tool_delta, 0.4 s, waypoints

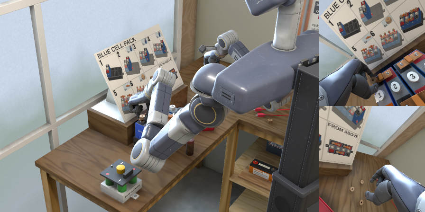R 237 913 1780, 0 100 1, -34 0 94, 16, tips 15 25 124, 16 69 125, 7 43 74, -10 40 66, -21 39 60. L -58 939 1456, 0 100 0, 80 0 -59, 10, tips 17 -29 123, 16 -63 125, 7 -45 70, -10 -42 62, -22 -41 56. Base. Camera 1085, 1 52 85, 100 -1 0

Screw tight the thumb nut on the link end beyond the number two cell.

R500500500t500500500i500500500m500500500r500500500l500500500 L500500500500500500490t497486497i502515496m500500499r500500500l500500500 B500500500
